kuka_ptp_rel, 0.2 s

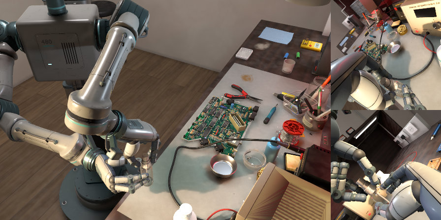R joints 55 1 112 70 -21 11 -23, 608 284 111, 2 100 3, 100 -2 1, 25, tips 16 27 122, 23 67 123, 5 67 123, -8 29 64, -17 31 57. L joints 127 14 29 57 75 131 -94, 603 288 151, 1 -1 -100, 49 -87 1, 23, tips 15 -29 121, 24 -68 124, 6 -65 122, -8 -28 65, -17 -31 57. Torso joints 734. Camera 1054 306 694, -76 6 -65, 7 100 0

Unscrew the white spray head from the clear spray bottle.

R: GRIP(9.2)
L: PTP_REL {A1 0.04, A2 0.04, A3 0.02, A4 0.07, A5 -0.01, A6 -0.01, A7 0.04}
L: GRIP(34.1)
L: SET_thumb({thumb_x 0.0, thumb_y 2.0, thumb_z 0.0})
L: SET_index({index_x 0.0, index_y -0.8, index_z -1.0})
L: SET_middle({middle_x 0.0, middle_y -1.6, middle_z 0.0})
L: SET_ring({ring_x -0.7, ring_y -1.0, ring_z 5.3})
L: SET_little({little_x -1.2, little_y -0.4, little_z 4.8})
